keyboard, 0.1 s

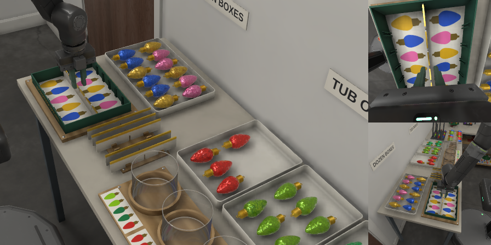R -292 896 1203, 0 100 0, 85 0 53, 20. Base. Camera 1722, 3 66 75, 100 -4 0

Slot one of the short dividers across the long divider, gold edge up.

> d7 r13 s10 e6
